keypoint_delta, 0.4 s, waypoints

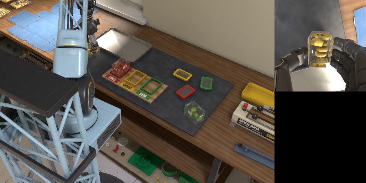R -264 1048 1429, 0 100 0, -50 0 87, 53, tips 0 -40 176, 30 37 178, 0 37 178, -30 37 178. Base. Camera 1119, 0 70 71, 100 0 0

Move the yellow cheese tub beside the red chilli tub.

R500498500492499513508499487t500509498i500495499m500496499r500495499 B500500500
